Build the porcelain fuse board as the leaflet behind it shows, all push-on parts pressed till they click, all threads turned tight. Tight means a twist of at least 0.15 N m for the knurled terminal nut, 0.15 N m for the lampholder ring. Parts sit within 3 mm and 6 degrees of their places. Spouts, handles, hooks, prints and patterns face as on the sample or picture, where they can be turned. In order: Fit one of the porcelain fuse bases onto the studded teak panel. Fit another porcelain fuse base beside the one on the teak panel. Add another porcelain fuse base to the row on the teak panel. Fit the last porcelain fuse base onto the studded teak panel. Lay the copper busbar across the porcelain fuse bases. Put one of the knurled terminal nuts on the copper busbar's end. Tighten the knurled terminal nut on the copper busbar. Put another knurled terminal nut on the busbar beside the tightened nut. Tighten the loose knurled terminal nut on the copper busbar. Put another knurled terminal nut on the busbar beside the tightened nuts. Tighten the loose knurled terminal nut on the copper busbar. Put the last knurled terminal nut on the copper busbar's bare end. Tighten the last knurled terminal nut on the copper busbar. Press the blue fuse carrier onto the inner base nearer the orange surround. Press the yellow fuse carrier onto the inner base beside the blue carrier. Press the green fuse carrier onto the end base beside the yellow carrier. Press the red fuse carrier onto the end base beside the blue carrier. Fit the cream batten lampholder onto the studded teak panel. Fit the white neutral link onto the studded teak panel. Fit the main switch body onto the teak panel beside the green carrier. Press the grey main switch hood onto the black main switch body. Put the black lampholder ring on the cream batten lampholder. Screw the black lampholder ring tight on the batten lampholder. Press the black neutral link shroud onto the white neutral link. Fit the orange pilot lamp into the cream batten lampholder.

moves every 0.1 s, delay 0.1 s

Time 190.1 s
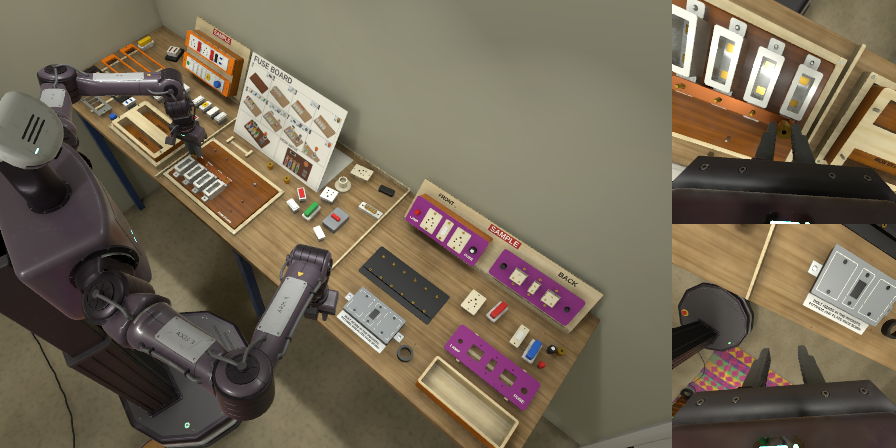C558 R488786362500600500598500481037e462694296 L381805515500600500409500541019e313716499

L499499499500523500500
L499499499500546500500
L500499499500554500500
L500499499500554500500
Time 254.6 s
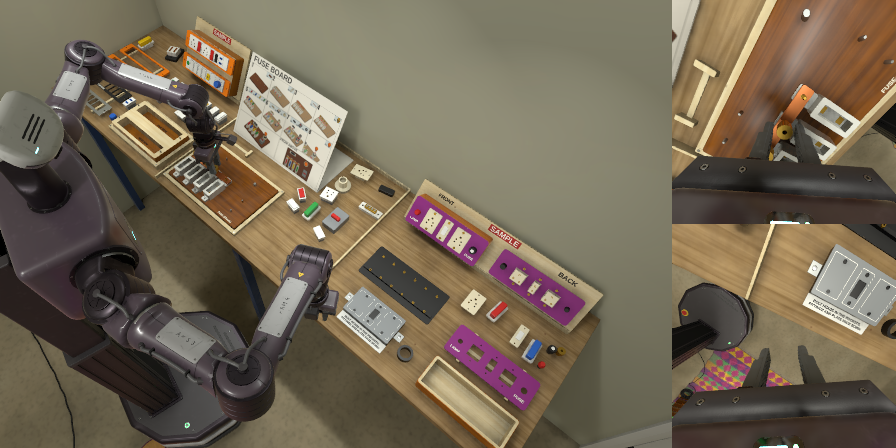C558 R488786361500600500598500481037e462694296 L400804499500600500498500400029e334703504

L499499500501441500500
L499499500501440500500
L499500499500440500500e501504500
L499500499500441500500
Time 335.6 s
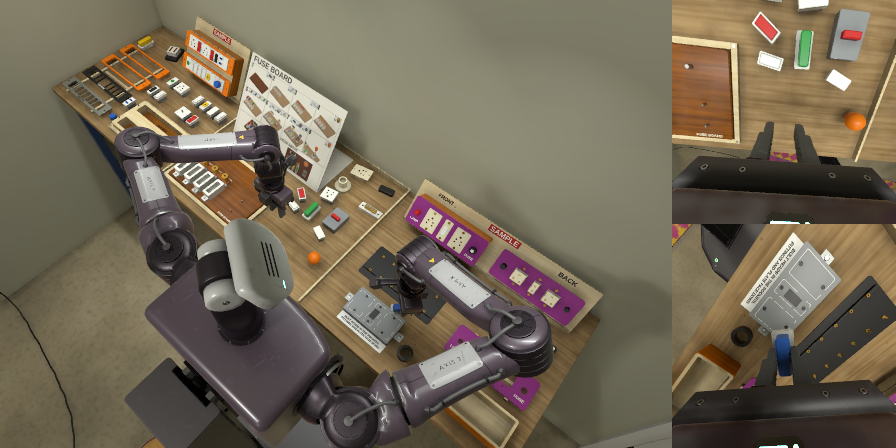C558 R546790368500600499492501600017e575685310 L458787443500600500576500434027e389700425

B500507500
B500512500
B500517500
B500521500
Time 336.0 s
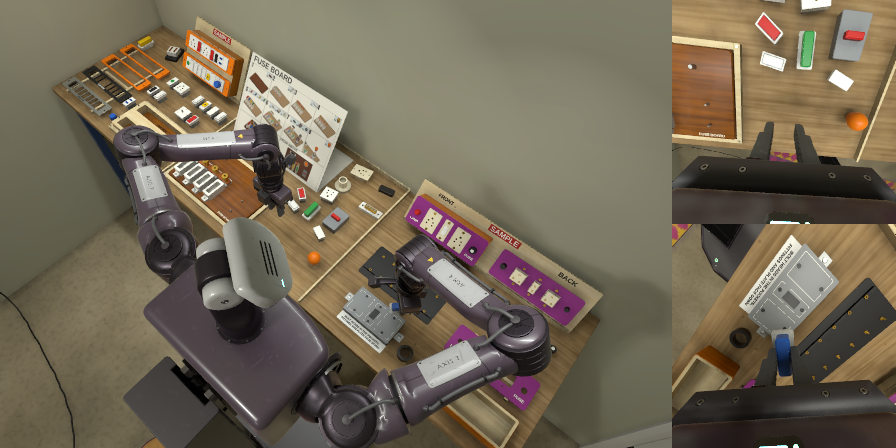C558 R543790370500600500492500600017e572685313 L455786445500600500576500434027e385700428

B500526499
B501530499
B501534499
B500537500
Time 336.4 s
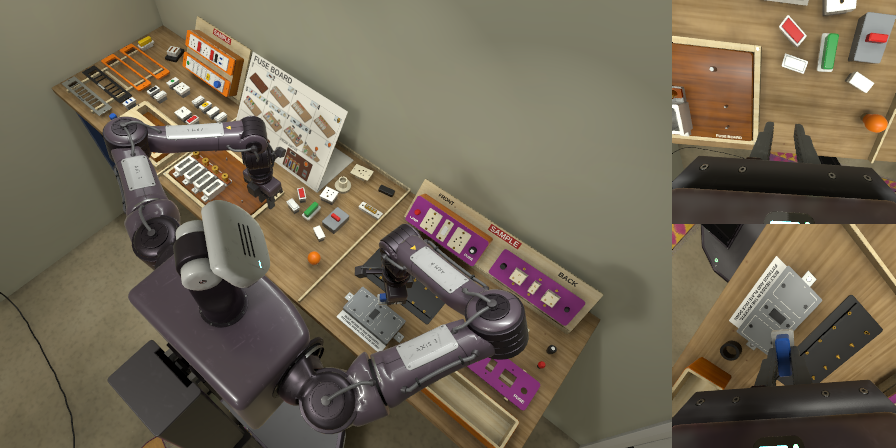C558 R534790378500600500492500600017e562685322 L447786453500600500575500434027e376700437

B500541500
B501545499
B501549499
B500551499
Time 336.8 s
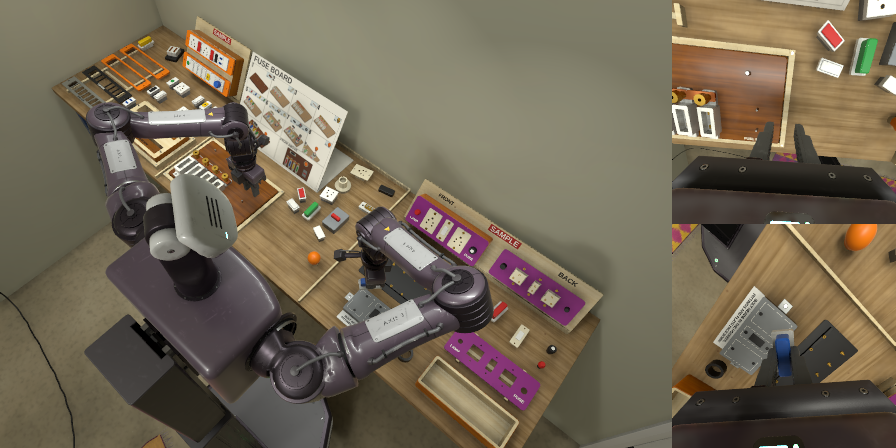C558 R521790390500600500492500600017e548685334 L433786465500600500575500434027e362700450

B500554499
B501556499
B501559499
B501560499
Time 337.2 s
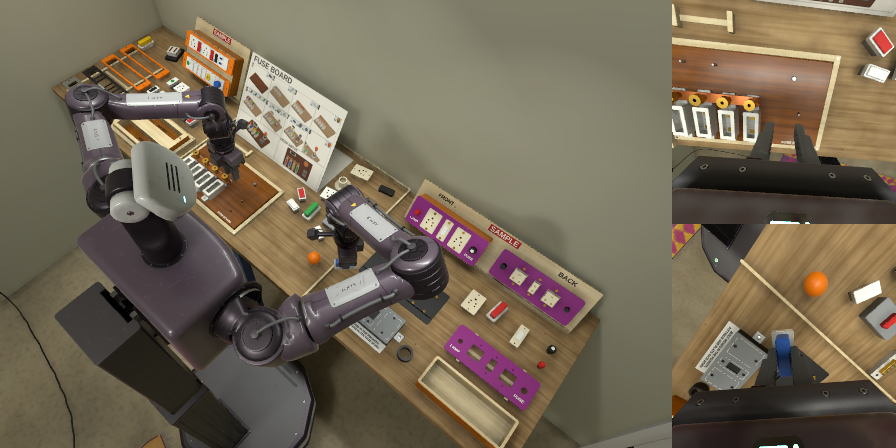C558 R503790406500600499493501600017e530685350 L415786482500600500575500434027e344700466

B500562499
B500562499
B501563499
B501563499
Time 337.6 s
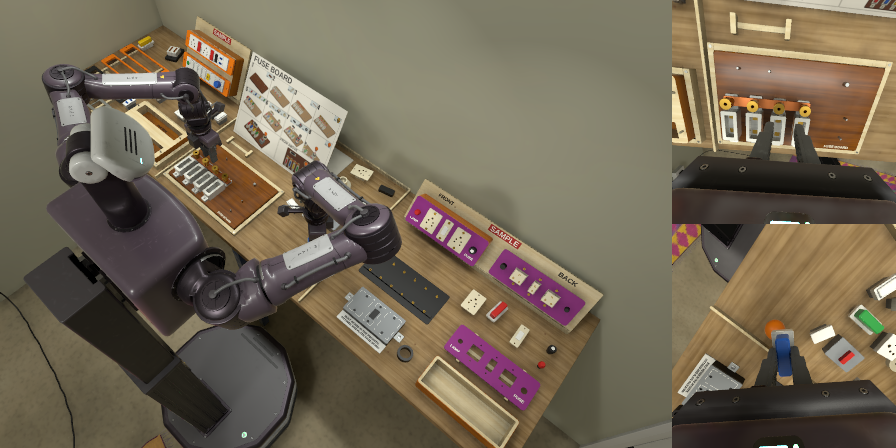C558 R482790424500600499493501600017e509685368 L395787500500600500575500434027e324700485

B501563499
B500563499
B501562499
L500499498 B501561499
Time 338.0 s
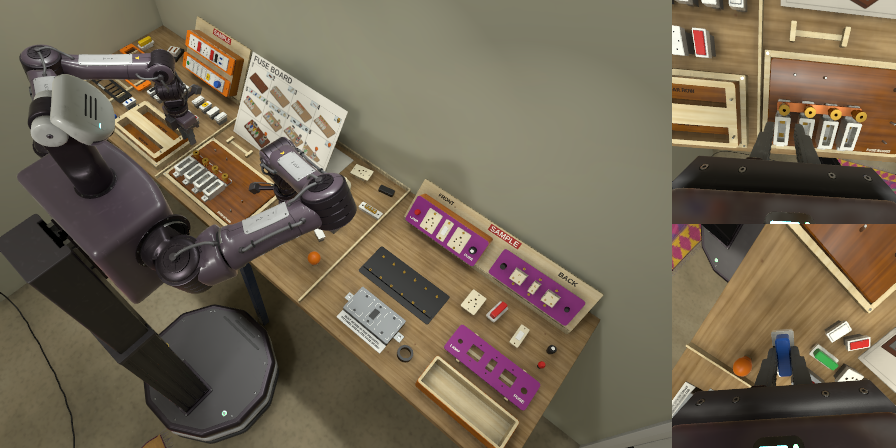C558 R462790443500600499493501600017e489685387 L375787519500600500575500433027e304700504

B501560499
B500558499
B500556499
B501553500
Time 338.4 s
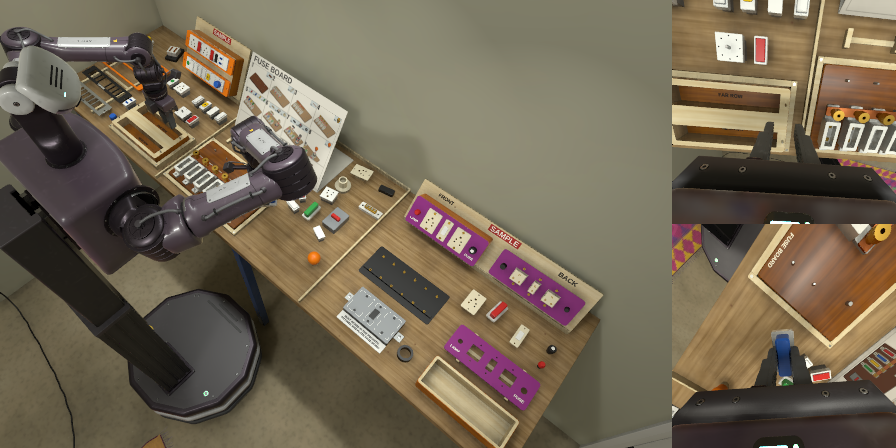C558 R443790460500600499494501600017e470685403 L356787536500600500574500433027e285700521

B501550500
B500547499
B500544499
B501541499
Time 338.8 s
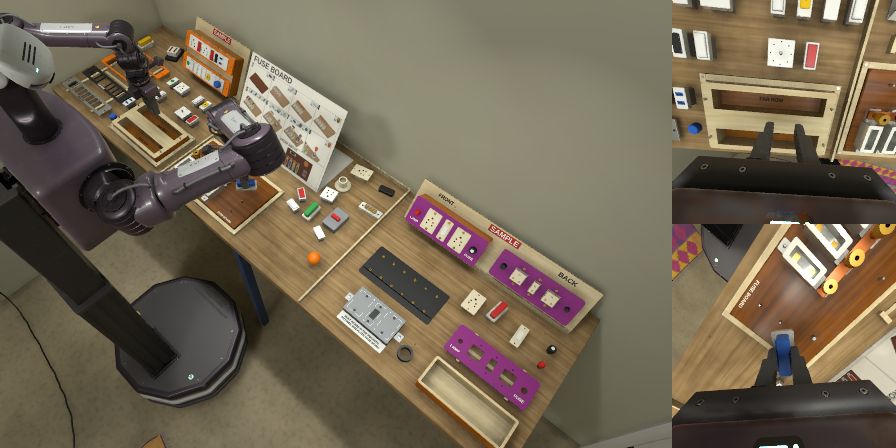C558 R427790474500600499494501600017e454685417 L341787551500600500574500433027e270700536

B501536499
B500532499
B500528500
B500524500
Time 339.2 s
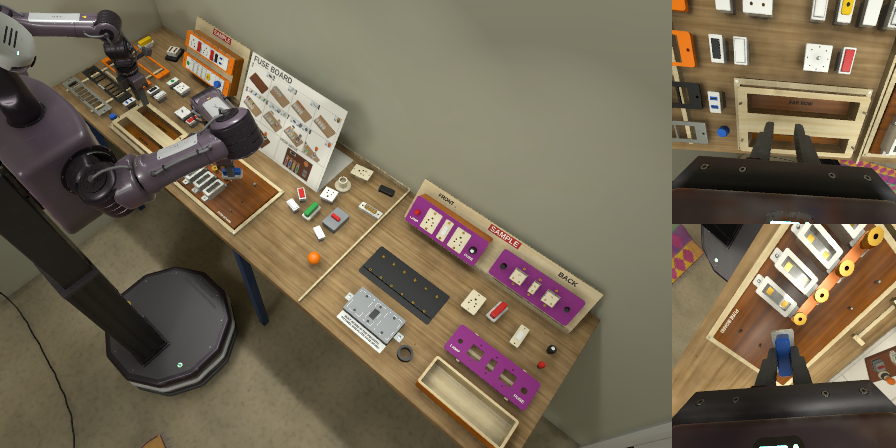C558 R416790485500600499494501600017e444685427 L330787562500600500574500433027e260700546

B500519500
B500515500
B500510500
B500505500
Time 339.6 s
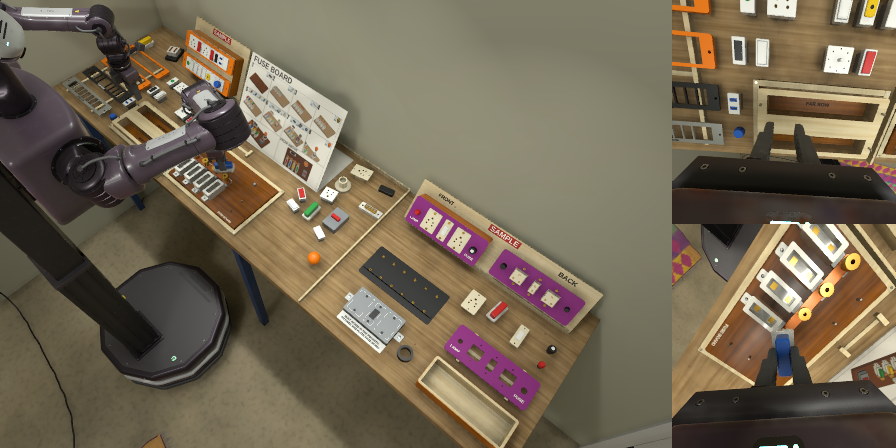C558 R410790490500600499494501600017e439685432 L324787567500600500574500433027e254700550

hold
hold
R488499500501490500500
R475499503501478500500
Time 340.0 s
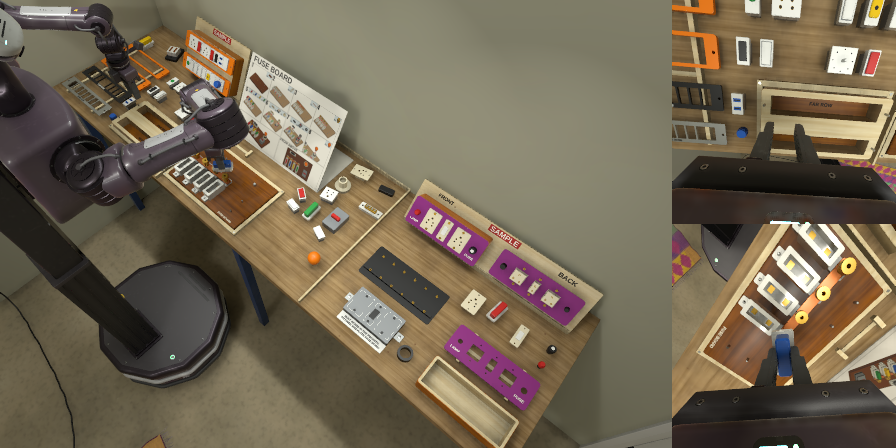C558 R409790490500600500492500600017e438684433 L323787567500600500574500433027e254700551

R463499505500468500500
R457500506500463500500
R458505505500464500500e482496531
R464510503500469500500
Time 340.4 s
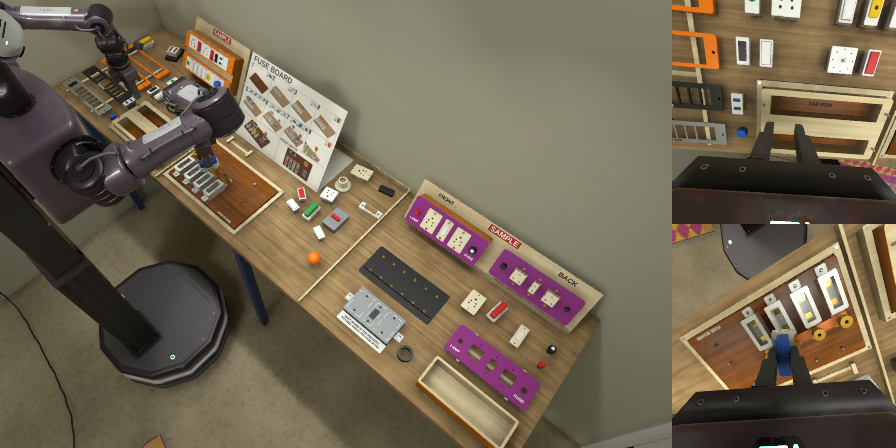C558 R393790493500600500446500584017e432683445 L323787567500600500574500433027e254700550

R478515501501480501500
R491518499501491501500
R498512499500497500500
hold
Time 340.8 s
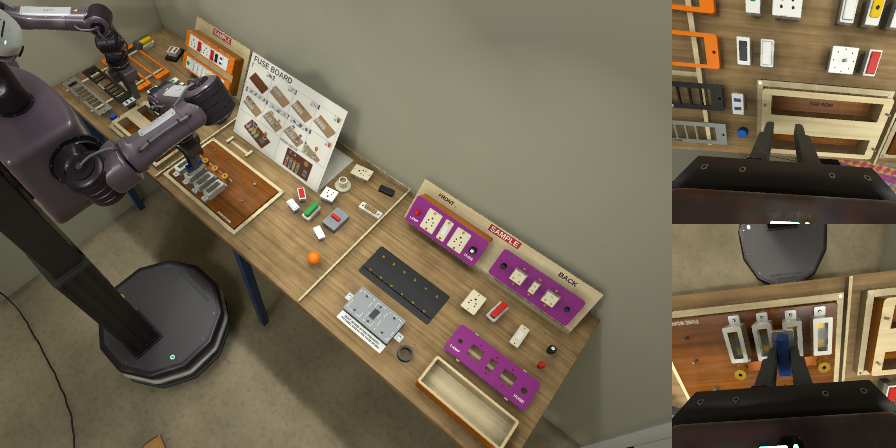C558 R385797494500600500426500567017e428686451 L323787567500600500574500433027e254700551

hold
hold
R497500500
R495501503
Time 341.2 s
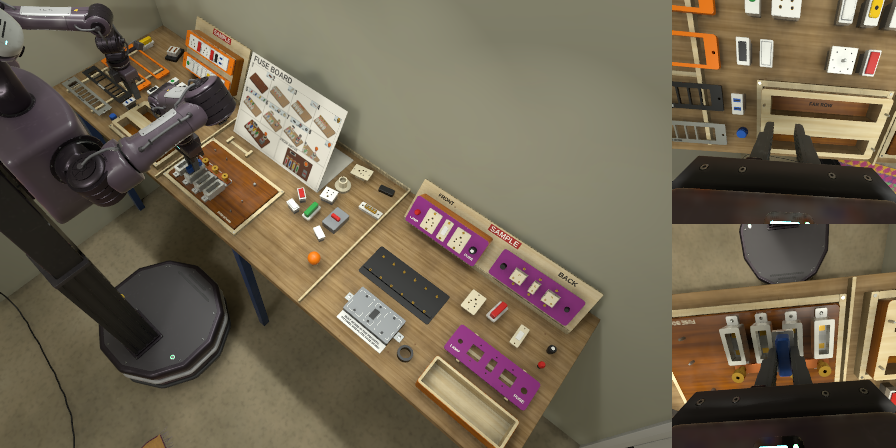C558 R384797494500600500426500567017e428686452 L323787567500600500574500433027e254700551

R494501505
R494500504
R496503502
R499506500
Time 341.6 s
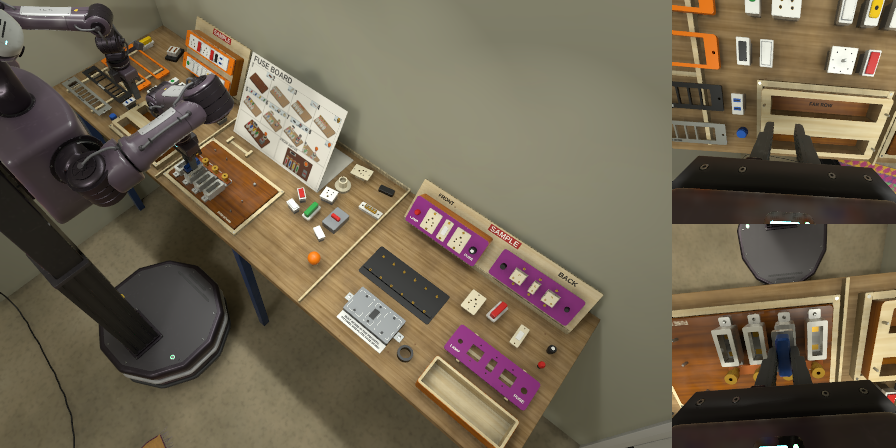C558 R382798497500600500426500567017e426687454 L323787567500600500574500433027e254700551

R500504498
hold
hold
hold
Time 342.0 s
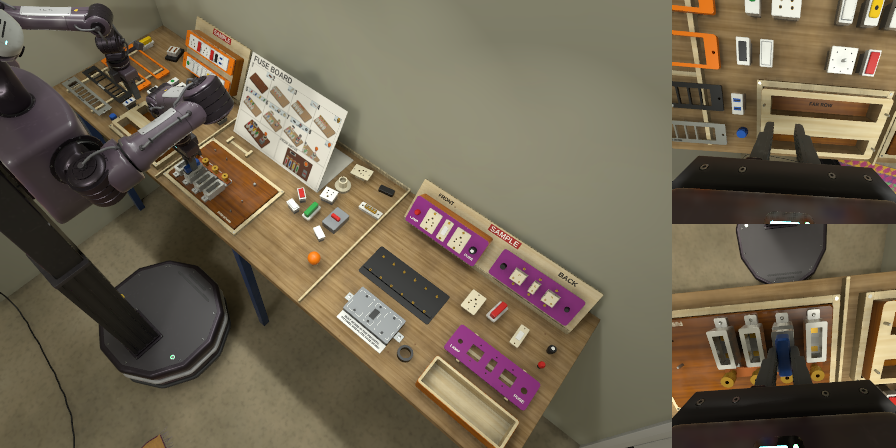C558 R382800497500600500426500567017e426688454 L323787567500600500574500433027e254700551

R500504498
R500509498
R500511497
R500512497
R500515495
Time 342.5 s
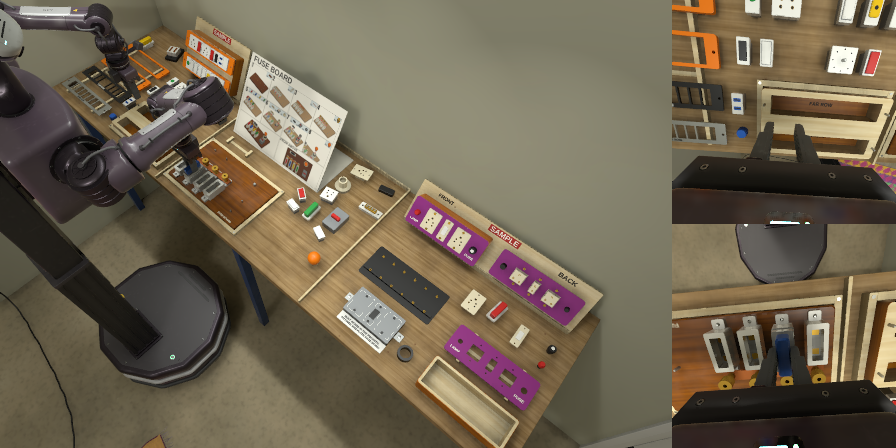C558 R382802497500600500426500567017e426690455 L323787567500600500574500433027e254700551

R500516494
R500516494
R500515494
R500508496
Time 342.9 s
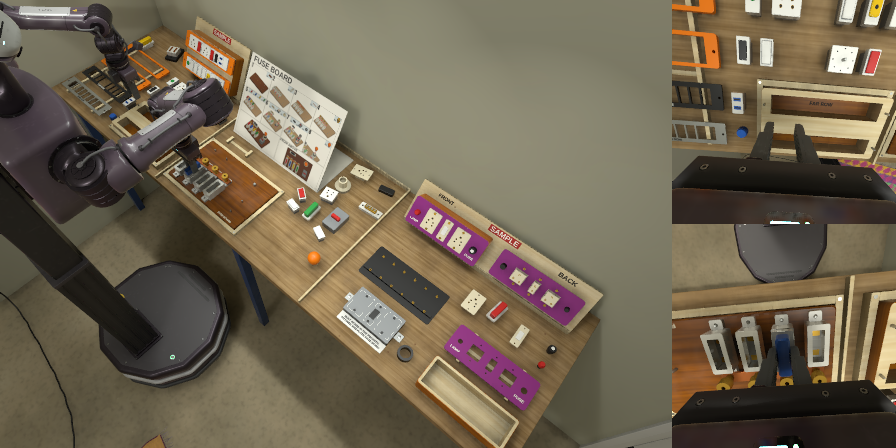C558 R382803497500600501426500567017e426691455 L323787567500600500574500433027e255700551

R500501498
R500499498
Re498497502
hold
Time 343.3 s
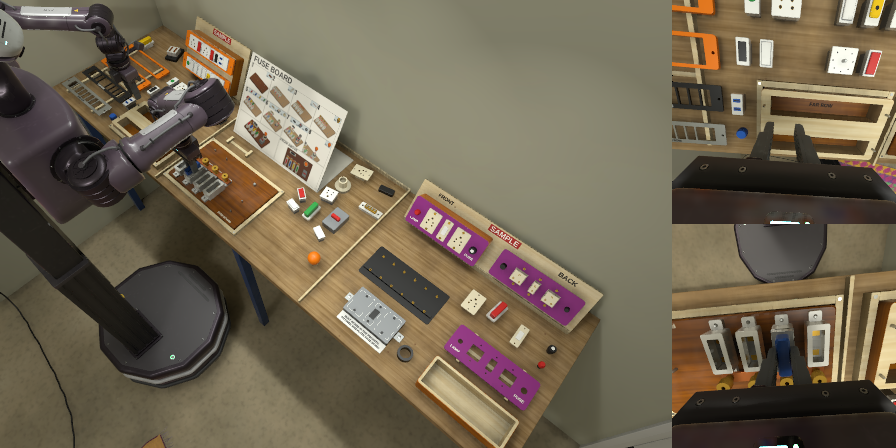C558 R382803497500600501426500567017e426690455 L323787567500600500574500433027e254700551

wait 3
R501499498
hold
hold
R501498498
hold
hold
R501499498500500500510
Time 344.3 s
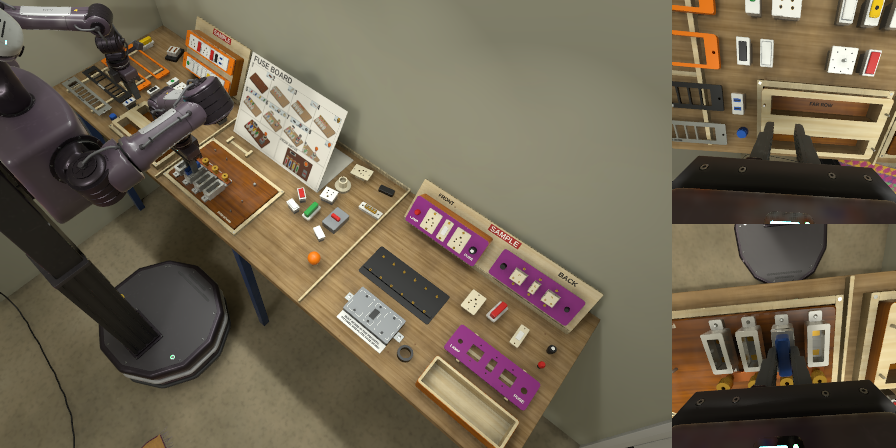C558 R382803497500600500426500567017e426690455 L323787567500600500574500433027e254700551

R501499498500500500507
hold
hold
hold
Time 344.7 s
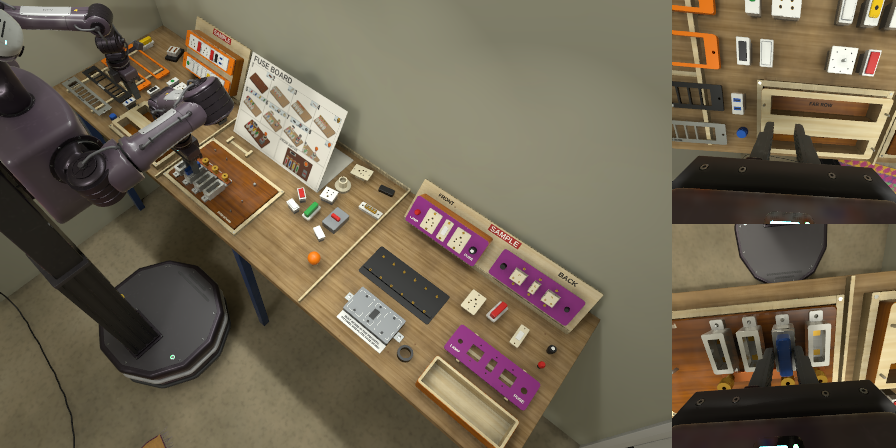C558 R382803496500600500426500567024e426690455 L323787567500600500574500433027e254700551

hold
hold
hold
hold
R500489498 L490504506500498500500
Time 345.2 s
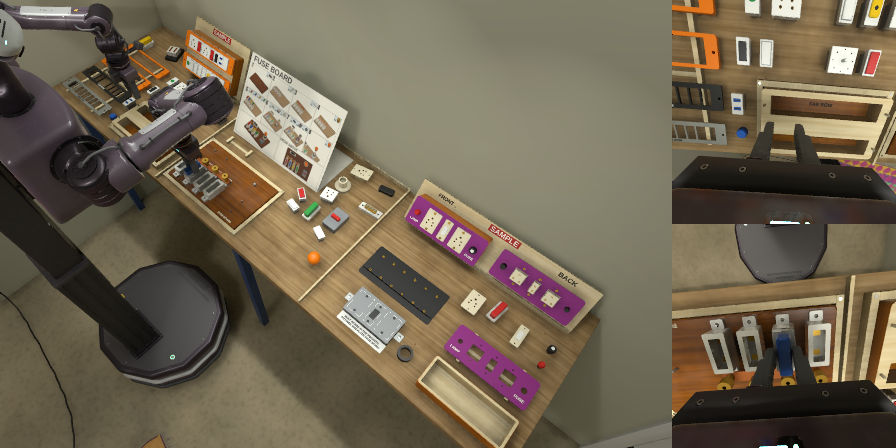C558 R382803497500600500426500567024e426690455 L323787567500600500574500433027e254700551

R503478497500500501500 L479510515500496500500
R515475489 L469515521500494500500
R530478479 L465517523500494500500
R542486471e521484458 L472513519501495500500
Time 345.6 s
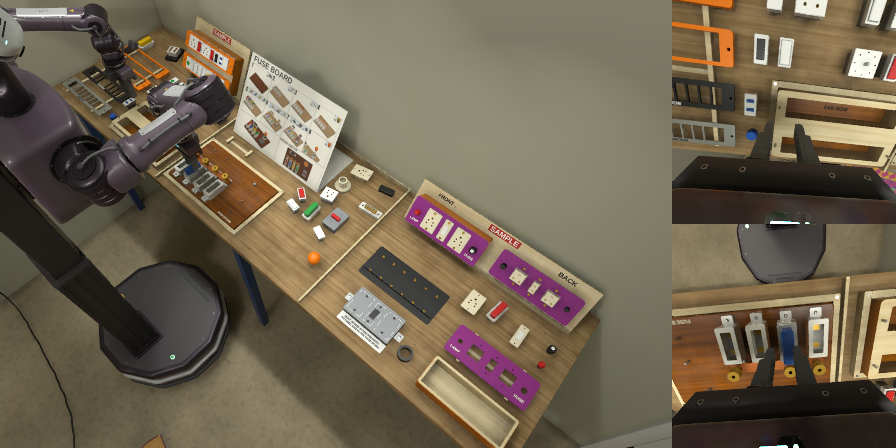C558 R386794494500600500426499567024e431683446 L313792575500600499579500438027e247702547

R548492467 L482508513501496500500
R550495465e520498449 L491503506
R550495466e520510444
R550495467e517517441
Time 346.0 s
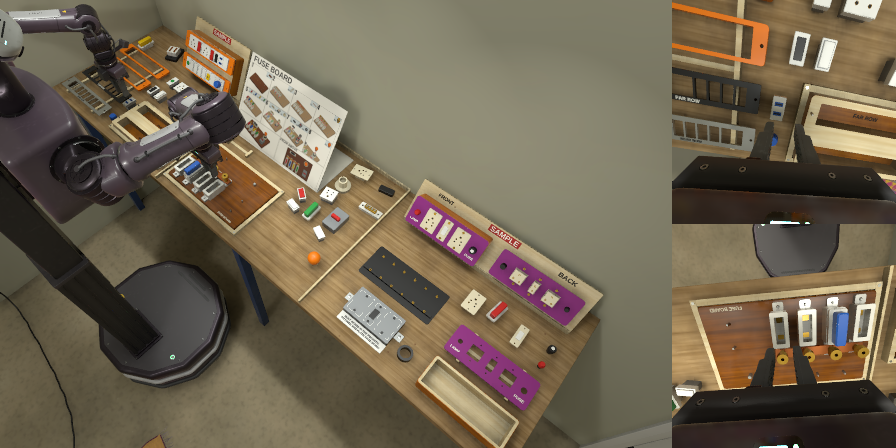C558 R407791480499600501426499567024e440682422 L306795580500600500581500442027e245702546

R550495466e510516444
R550495466e504514447
R549494466e499511453
R548495467
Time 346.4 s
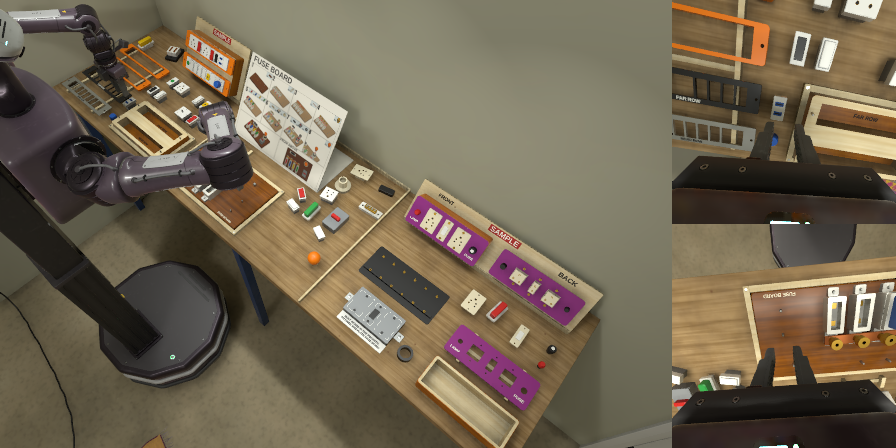C558 R429789466499600500426499567024e443688397 L306795580500600500581500442027e245703546

R545495469
R535496476 L500500499
R524497484
R511498492
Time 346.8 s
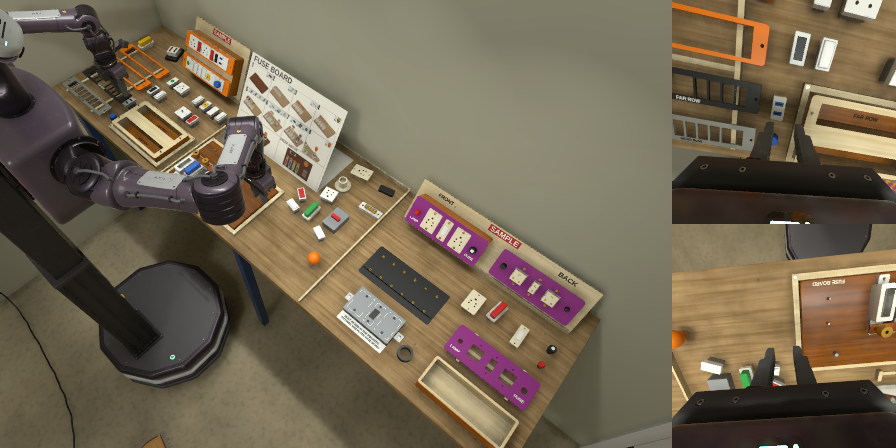C558 R447787454499600501426499567024e440691385 L306795580500600500581500442027e245702546

R503499497
hold
hold
hold
